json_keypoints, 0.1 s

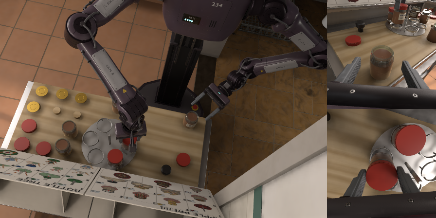R 511 -164 1010, 0 0 -100, 34 -94 0, 58. L 304 106 970, 72 -61 -34, -65 -76 0, 79. Base. Camera 953 -112 2227, -44 4 -90, -17 98 13
{"right": {"points": [510.8, -163.2, 1129.7, 497.4, -126.9, 1009.6, 524.0, -200.2, 1009.8]}, "left": {"points": [218.2, 178.7, 1011.1, 272.1, 67.9, 970.4, 336.1, 143.1, 970.2]}, "base": [0.0, 0.0, 0.000]}

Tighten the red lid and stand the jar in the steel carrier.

{"right": {"points": [511.0, -162.9, 1131.0, 499.7, -132.7, 1011.0, 521.9, -193.7, 1011.1]}, "left": {"points": [216.7, 182.7, 1005.3, 271.0, 72.0, 964.8, 334.8, 147.4, 964.7]}, "base": [0.1, 0.0, 0.000]}
